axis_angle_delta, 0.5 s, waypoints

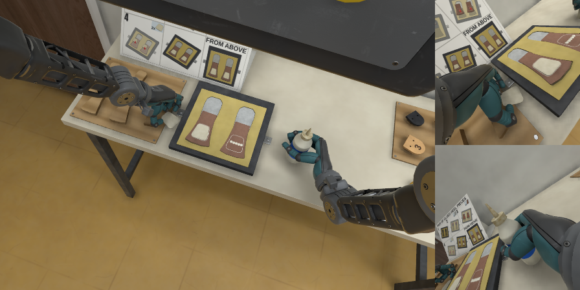R 183 -122 55, 23 92 -31, 97 -24 3, 16, tips 15 30 122, 21 60 123, 4 63 123, -12 65 121. L 155 232 1, -11 -12 -99, -94 32 7, 29, tips 16 -17 107, 16 -77 108, 6 -44 74, -10 -40 66. Base. Camera -280 -44 793, 45 12 -88, 35 -93 5

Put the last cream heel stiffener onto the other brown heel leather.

right position: 0.0 0.0 0.0; gripper: 1.5; thumb: -0.1 0.0 0.0; index: 0.0 -0.1 0.0; middle: 0.0 0.0 0.0
left position: 0.0 0.0 -0.7; gripper: 2.5; thumb: 0.0 -0.3 -0.1; index: 0.0 0.3 0.0; middle: 0.0 0.0 -0.1; ring: 0.0 0.0 -0.1
base: 0.0 0.0 0.0
